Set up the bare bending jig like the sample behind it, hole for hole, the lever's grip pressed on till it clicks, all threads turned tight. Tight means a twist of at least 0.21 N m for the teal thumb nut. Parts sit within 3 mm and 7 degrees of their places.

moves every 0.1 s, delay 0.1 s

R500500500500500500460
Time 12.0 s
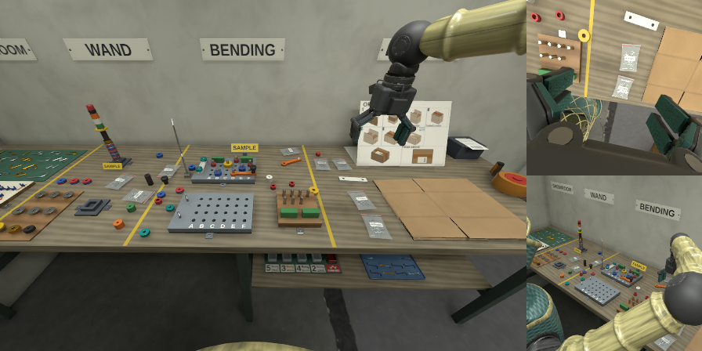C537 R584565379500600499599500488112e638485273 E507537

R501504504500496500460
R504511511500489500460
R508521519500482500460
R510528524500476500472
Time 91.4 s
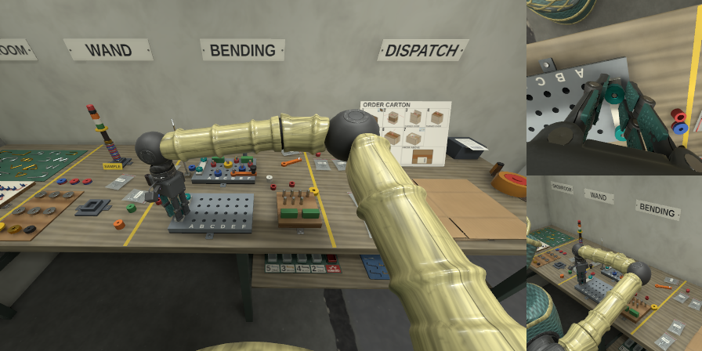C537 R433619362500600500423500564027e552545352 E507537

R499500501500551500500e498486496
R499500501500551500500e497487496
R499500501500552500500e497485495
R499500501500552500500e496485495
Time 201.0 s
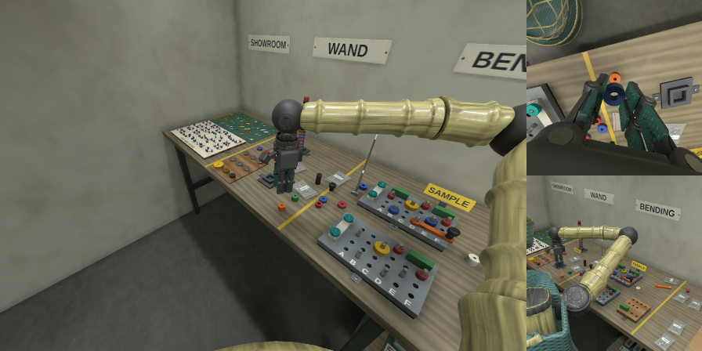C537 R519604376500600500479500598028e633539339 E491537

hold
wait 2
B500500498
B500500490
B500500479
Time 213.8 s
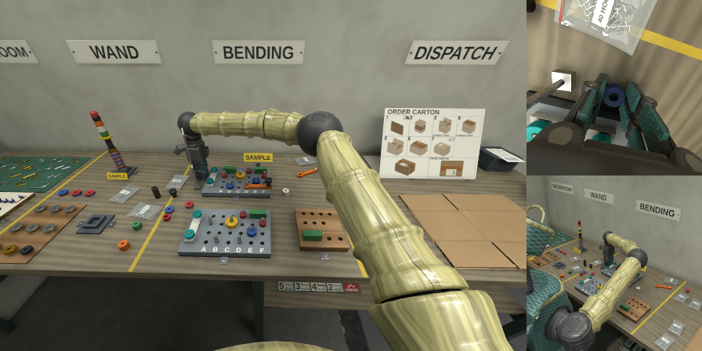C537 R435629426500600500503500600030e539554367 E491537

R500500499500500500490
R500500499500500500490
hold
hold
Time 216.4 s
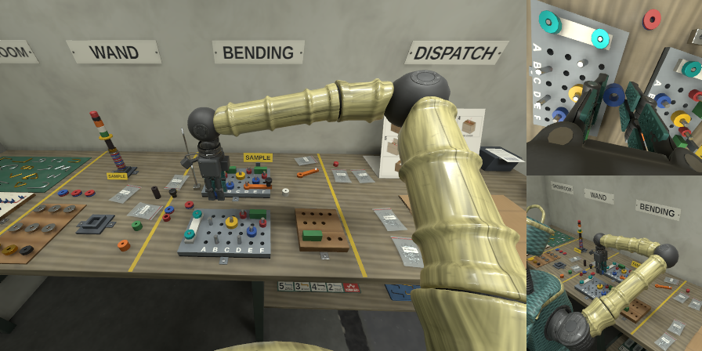C537 R466607366500600501503499600030e584528358 E491537

R503503448e502492497
R503505449e499493497
R503508455e497497499
R502510464e496500501
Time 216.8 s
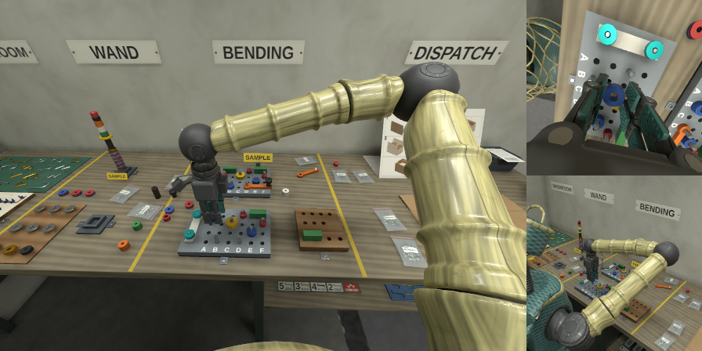C537 R467609345500600501503499600030e584525357 E491537

R501512478
R500512489
R499507497
hold
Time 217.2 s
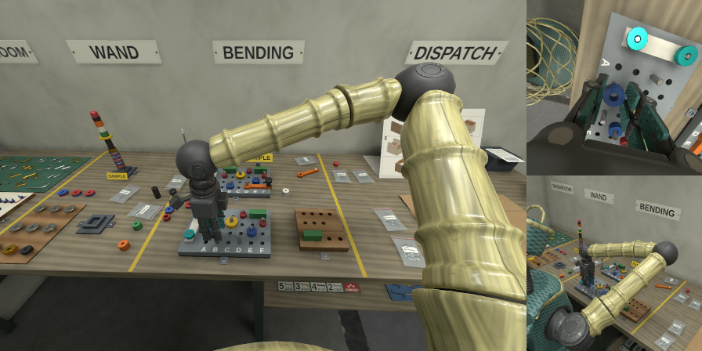C537 R468614338500600500503500600030e583526358 E491537

hold
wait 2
R500502500
R500503499
R499504499
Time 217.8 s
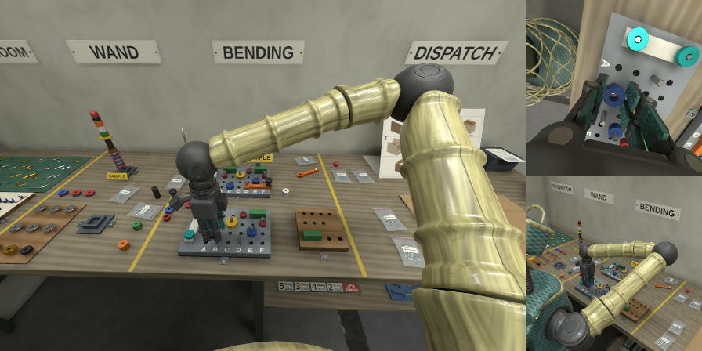C537 R468614339500600500503500600030e583526358 E491537

R499505500
R500505500
R500505500
R500505500
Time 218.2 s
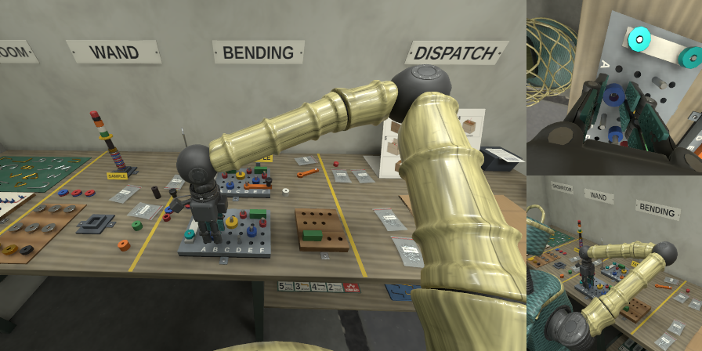C537 R468616338500600500503500600030e582527358 E491537

R500505500
R500504500
R500504500
R500505500e500505502
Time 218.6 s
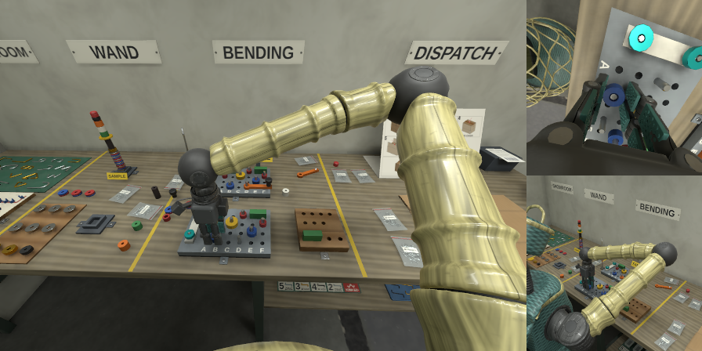C537 R468618338500600500503500600030e582528359 E491537

R500505500e500505502
R500505500e501504502
R500505499
R499505499
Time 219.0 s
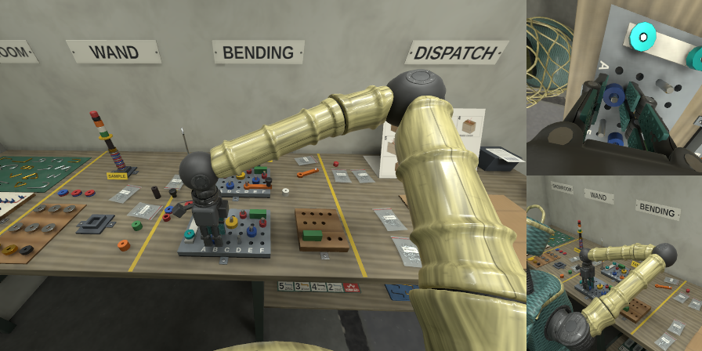C537 R468621339500600500503500600030e581530359 E491537

R499505500
R500505500
R500503500
hold
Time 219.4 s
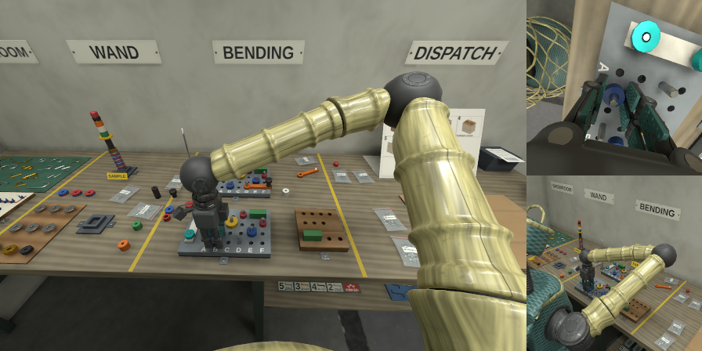C537 R468623338500600500503500600030e581530360 E491537

hold
R500500500
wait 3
R500500500500500500510
R500500500500500500507
hold
hold
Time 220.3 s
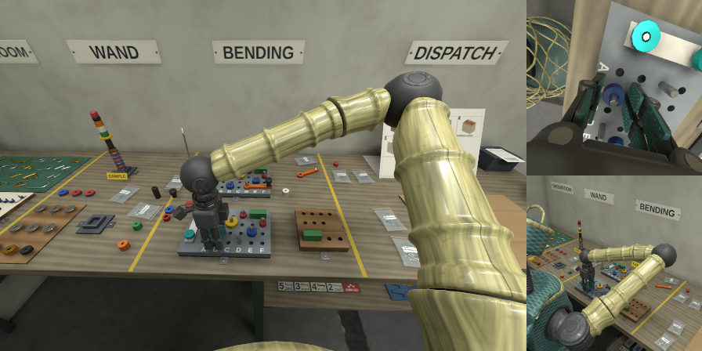C537 R468623338500600500503500600037e581530360 E491537

R500496500
R500487500
R495478502500497500500e501492497
R482474509501488500500e489495500
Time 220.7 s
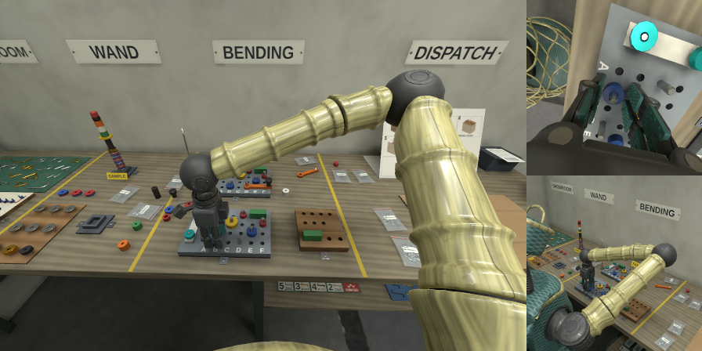C537 R468620338500600500503500600037e581529359 E491537

R469476517501479500500e477497503
R461480522500474500500e469503506
R457485524500472500500e464509508
R456491525500471500500e461511508
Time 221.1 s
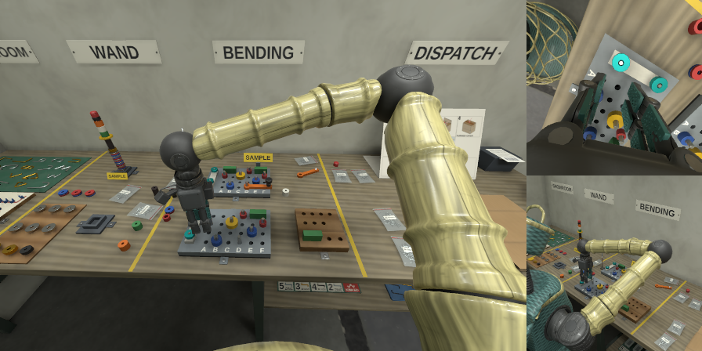C537 R456610345500600500475500597037e573528360 E491537

R455497525501470500500e460514508
R455503525501470500500e460519508
R457510524501471500500e459520506
R459516523501471501500e461522505
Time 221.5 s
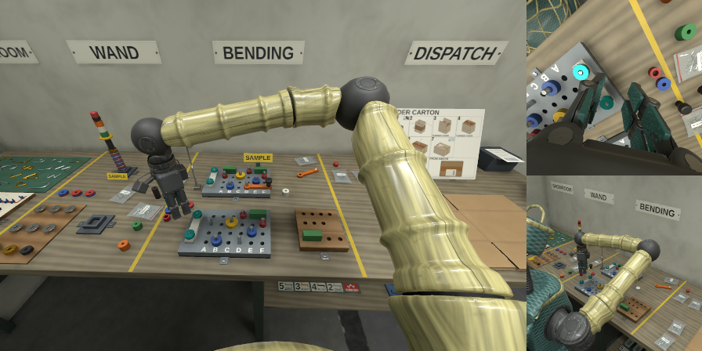C537 R436608357501600499435501576037e555535364 E491537

R463520521501474501500e466523504
R472524516501480500500e473522503
R482524510501487500500e481517502
R491519505501494501500e492512502
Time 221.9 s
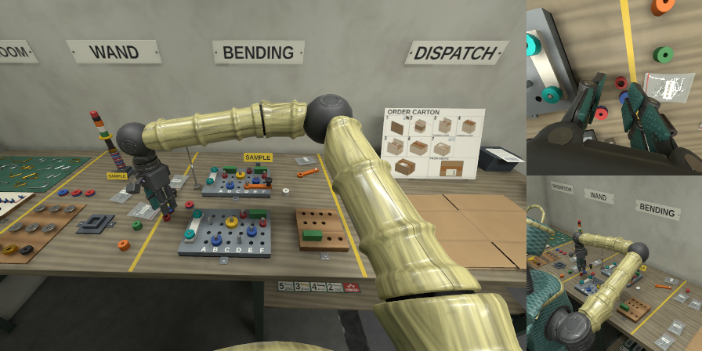C537 R420617366501600499410501544037e538546366 E491537

R497513502
R500506501
hold
hold
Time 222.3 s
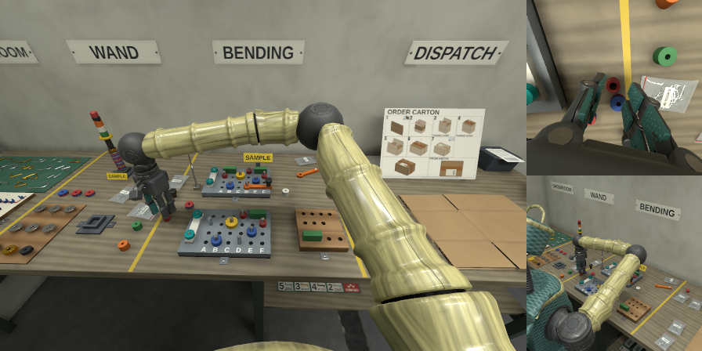C537 R418622367500600500409500541037e537548366 E491537

R501505498
R501510498
R500514498
R500515499e499510502
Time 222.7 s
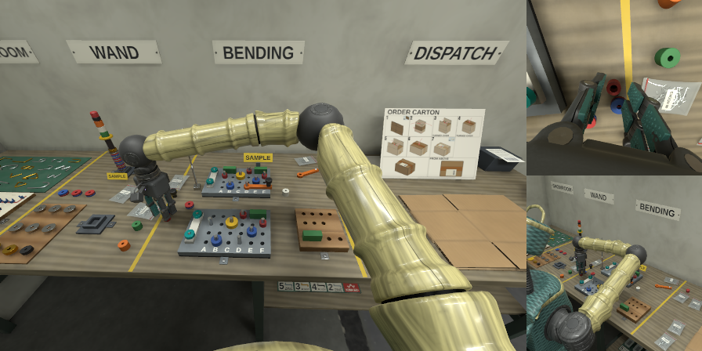C537 R418625366500600500409500541037e537549366 E491537

R500511500
hold
R501506500500500500463
hold
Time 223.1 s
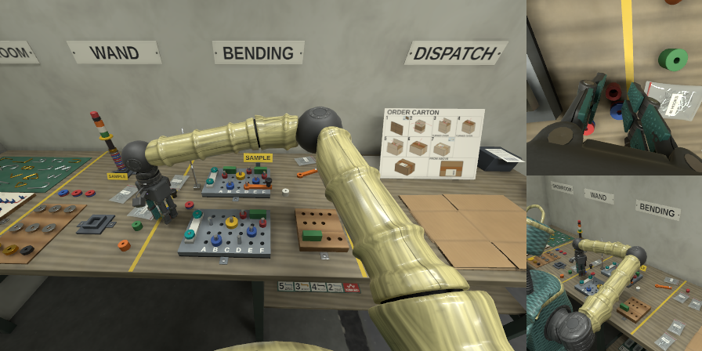C537 R418628366499600501409499541037e538550367 E491537

hold
R500506500498500499500
hold
hold
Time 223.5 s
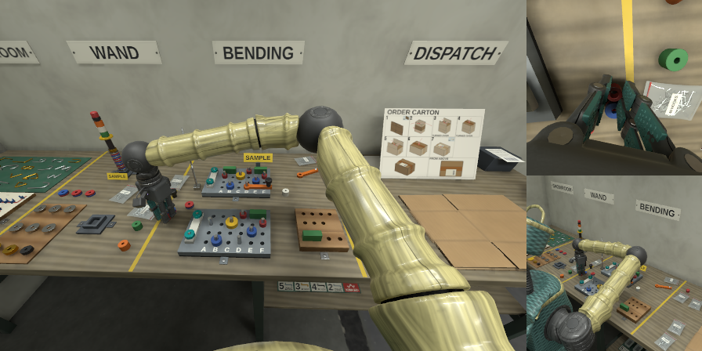C537 R418628366499600501409498541020e538550367 E491537

R500500500500500500500
hold
hold
hold
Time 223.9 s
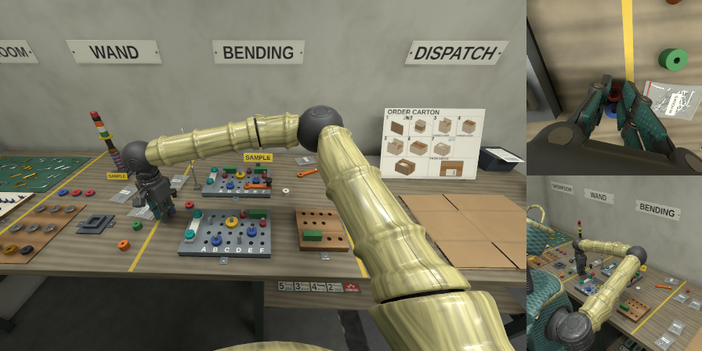C537 R418627366499600501409498541020e538550367 E491537

R500501500500500500517
hold
hold
hold
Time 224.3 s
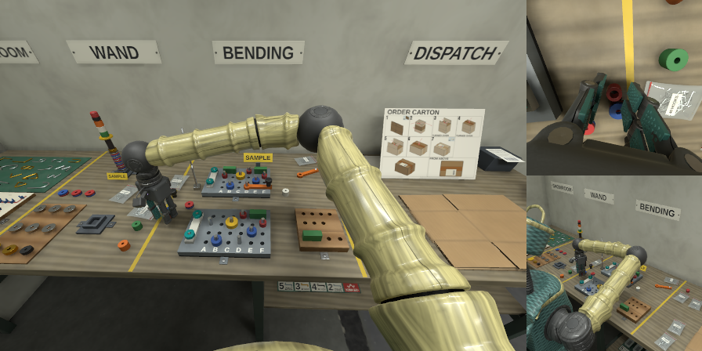C537 R418628366499600502409498541037e538550367 E491537

R500497500
R500489500499500499500
R500482500e501495499
R500480500e502494499
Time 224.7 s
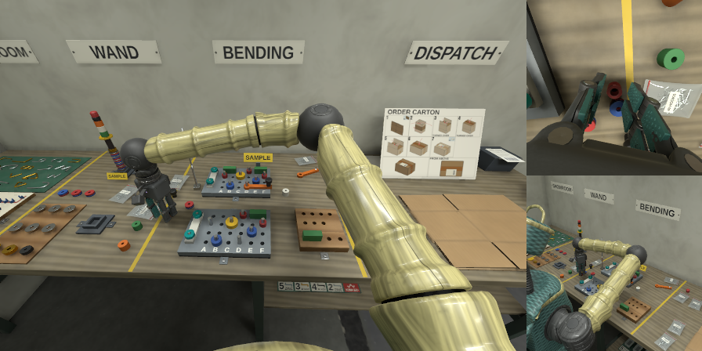C537 R418624366500600501409499541037e538549366 E491537

R501485500
R500492500
hold
hold
